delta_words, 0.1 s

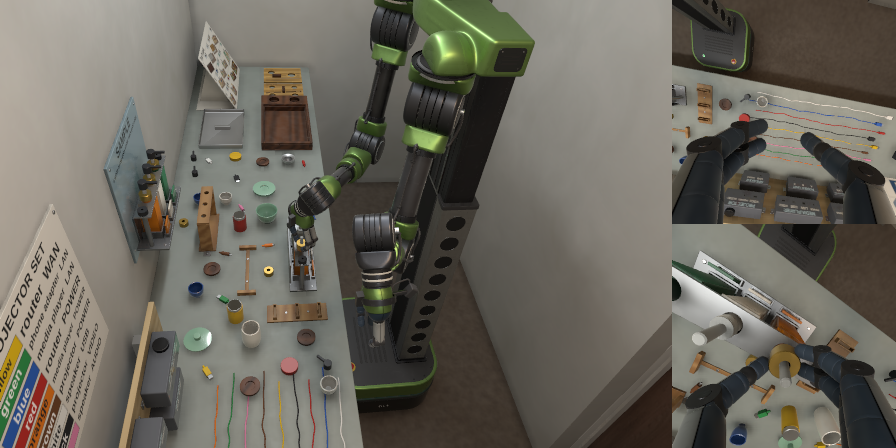R -33 1125 1080, 3 100 -4, 69 -5 -72, 26, tips 0 -23 145, 12 20 146, -12 20 146. L 131 873 589, 0 100 0, 20 0 -98, 36, tips 0 27 145, 12 -26 147, -12 -26 147. Base. Camera 1288, 5 69 72, 100 -7 0

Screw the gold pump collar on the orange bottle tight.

R up 1 tipaway 1 ccw 20 open 5t500497500i500503500m500503500 L right 0 tipaway 0 open 1t500500500i500500500m500500500 B500500500
